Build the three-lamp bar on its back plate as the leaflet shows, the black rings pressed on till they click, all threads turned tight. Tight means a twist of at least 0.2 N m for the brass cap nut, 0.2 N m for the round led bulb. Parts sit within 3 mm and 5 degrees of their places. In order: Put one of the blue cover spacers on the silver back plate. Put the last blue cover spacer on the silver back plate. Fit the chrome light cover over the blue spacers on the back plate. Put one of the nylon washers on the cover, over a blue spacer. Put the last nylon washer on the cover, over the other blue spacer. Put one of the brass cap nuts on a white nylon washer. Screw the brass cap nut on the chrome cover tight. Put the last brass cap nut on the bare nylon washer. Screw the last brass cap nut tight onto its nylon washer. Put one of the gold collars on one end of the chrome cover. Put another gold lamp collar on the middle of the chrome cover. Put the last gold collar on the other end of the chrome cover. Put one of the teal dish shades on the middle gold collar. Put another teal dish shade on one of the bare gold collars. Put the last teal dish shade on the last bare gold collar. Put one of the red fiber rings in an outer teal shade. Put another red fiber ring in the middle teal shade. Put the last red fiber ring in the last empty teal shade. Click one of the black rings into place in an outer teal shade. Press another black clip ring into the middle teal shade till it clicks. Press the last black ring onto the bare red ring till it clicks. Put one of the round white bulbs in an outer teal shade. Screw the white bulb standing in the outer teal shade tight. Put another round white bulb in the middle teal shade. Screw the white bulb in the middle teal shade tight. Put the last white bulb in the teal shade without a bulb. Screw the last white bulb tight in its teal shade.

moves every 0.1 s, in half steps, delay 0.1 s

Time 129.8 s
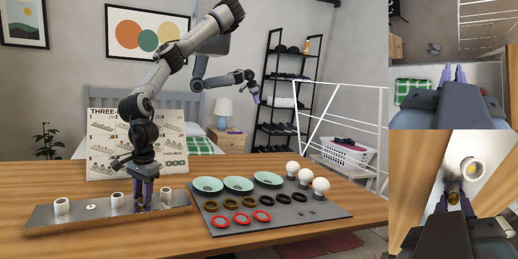C515 R466603404500600500582500443029e475492465 L620547646546587517505517402014e507522636

R500500500
R500500500501500498496
hold
hold
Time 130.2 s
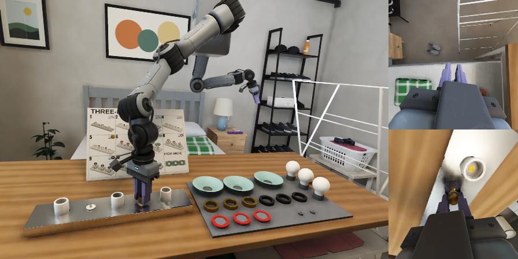C515 R466603404500600500582500443024e475492465 L620547646546587517505517402014e507522636

R500500500500522500500
R500500500500564500500e510520517
R500500500500594500500
R501500498500602500500
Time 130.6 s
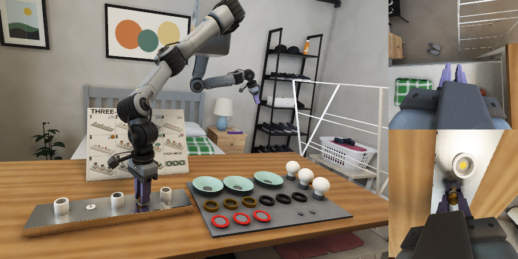C515 R466603404500600500560500420024e477494466 L620547646546587517505517402014e507523636

R501500498500602500500
R501500498500602500500e522528518
R501500498500602500500
R501500498500604500500
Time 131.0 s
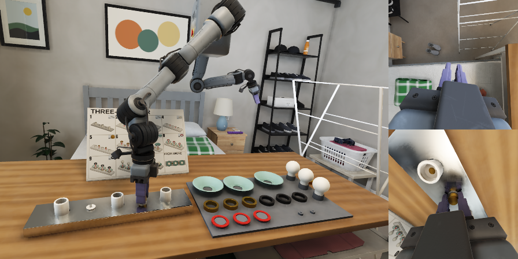C515 R466603404500600500486500401024e480499470 L620547646546587517505517402014e507523636

R501500498500604500500
R501500498500602500500
R501500498499602502500e532530518
R501500498499602502500
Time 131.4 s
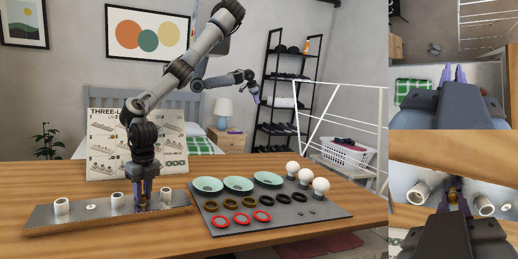C515 R466603404500600501420500440024e485505472 L620547646546587517505517402014e507523636

R501500498498602499500
R501500498498602499500
R500500497500602500500
R500500497500602500500
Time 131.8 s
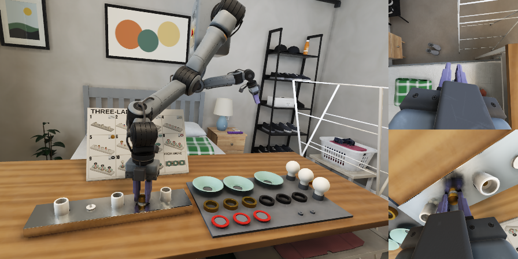C515 R466603405500600500400500504024e493511476 L620547646546587517505517402014e507523636

R500500497500602500500
R500500497499602502500
R500500497499604502500
R500500497498604499500
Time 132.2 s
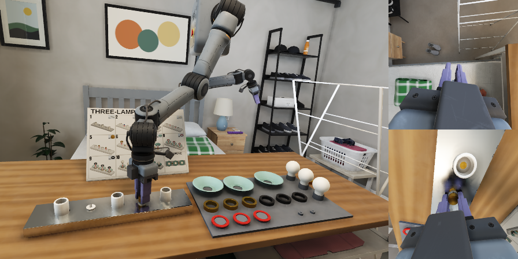C515 R466603405500600501432499573024e502516477 L620547646546587517505517402014e507522636

R500500497498602499500
R500500497499602502500
R500500497499602502500
R500500497500602500500
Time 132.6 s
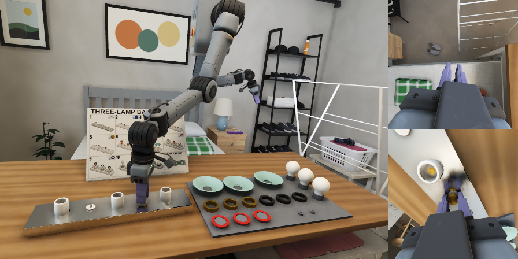C515 R466603404500600500514500599024e510518477 L620547646546587517505517402014e507523636

R500500497500602500500
R500500497499602502500
R501500498499602502500
R501500498499604502500
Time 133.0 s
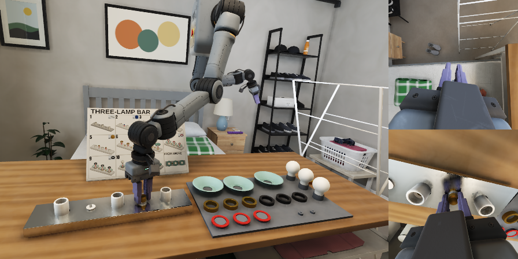C515 R466603404500600500580500560024e517519473 L620547646546587517505517402014e507523636

R500500500500602500500
R500500500500602500500
R501500498500602500500
R501500498500604500500e513484465
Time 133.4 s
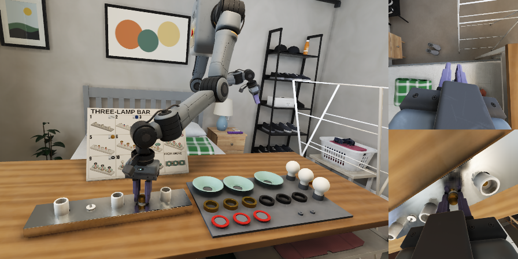C515 R466603404500600500599500486024e521517466 L620547646546587517505517402014e507523636

R501500498500580500500
R501500498500536500500
hold
hold
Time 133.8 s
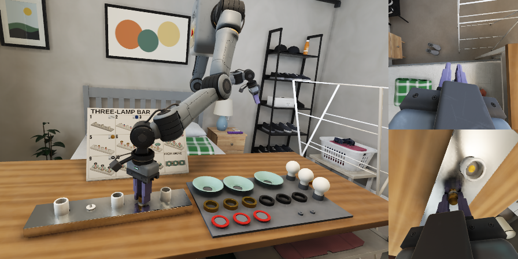C515 R466603404500600500582500443024e522514461 L620547646546587517505517402014e507522636

hold
R501500498500500500510
R501500498500500500509
hold
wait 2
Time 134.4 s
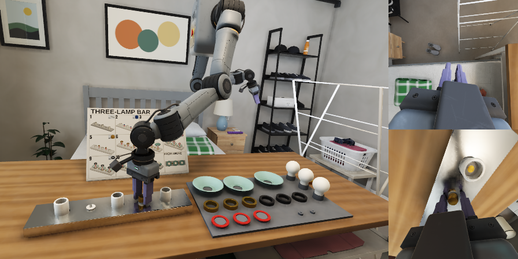C515 R466603404500600500582500443034e522514461 L620547646546587517505517402014e507522636

hold
R499500502499476502500
R500500500499434502500
R500502500500406500500
R497500500500398500500
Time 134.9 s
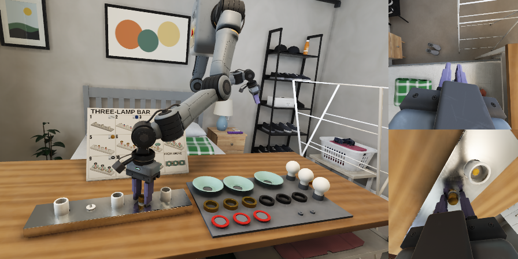C515 R466603404500600500593500464033e522516463 L620547646546587517505517402014e507522636

R498498499500398500500
R500500500500398500500
R500500500498398499500
R502500501500398497500
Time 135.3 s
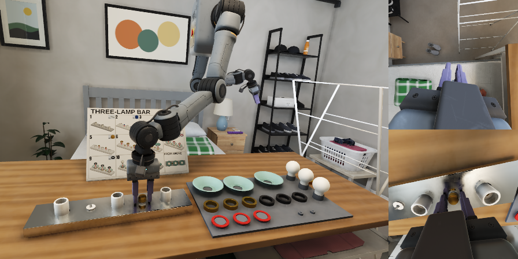C515 R466603404499600500592501540033e519518470 L620547646546587517505517402014e507522636

R500500500500398500500
R498500499500400500500e471500521
R500500500500398497500
R497500500500398497500
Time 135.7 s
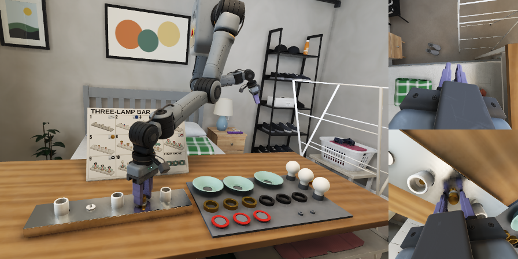C515 R466603404499600500545500589033e514519475 L620547646546587517505517402014e507523636

R498500499498400499500
R500500500500400500500
R500500500500398500500
R500500500498398499500
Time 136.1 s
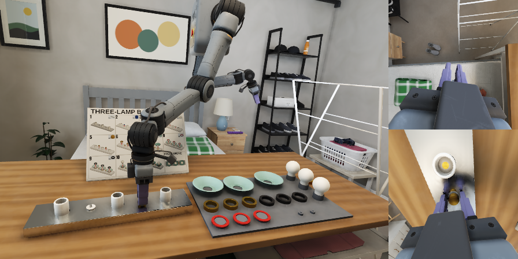C515 R466603404499600500460500592033e507517477 L620547646546587517505517402014e507523636

R500500500501400498500
R500500500501400498500
R498498499500398500500
R499500502500398500500
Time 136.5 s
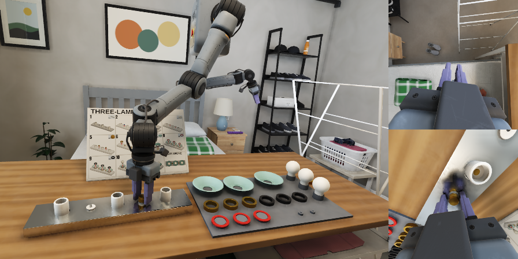C515 R466603404500600500407500537033e498514477 L620547646546587517505517402014e507523636

R502500501501398498500
R501498498501398498500
R500498500500398500500
R500500500500398500500
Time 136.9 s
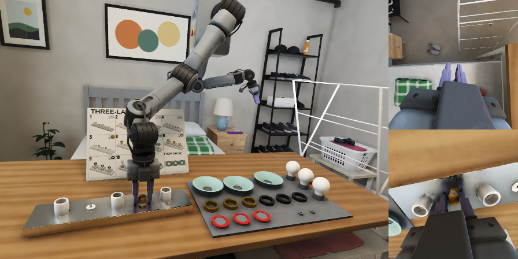C515 R466603404500600500409500460033e489508474 L620547646546587517505517402014e507523635

R500500500501398498500
R498498499501398498500
R498500499500400500500
R500500500500400500500e482478487
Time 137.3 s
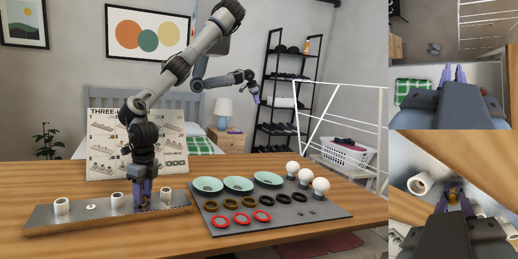C515 R466603404500600500464500407033e482501471 L620547646546587517505517402014e507523635

R500500500500398500500
R500500500500398500500
R500500500501398498500
R501498498501398498500e488476486
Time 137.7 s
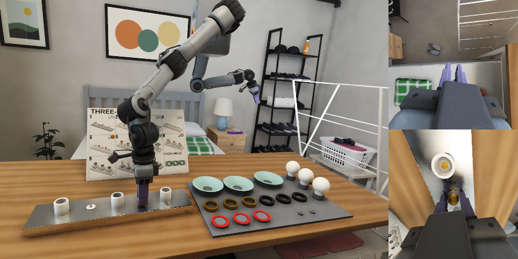C515 R466603404499600500540500408033e478496468 L620547646546587517505517402014e507522636

R500498500500420500500
R500500503500462500500
R500500500
hold
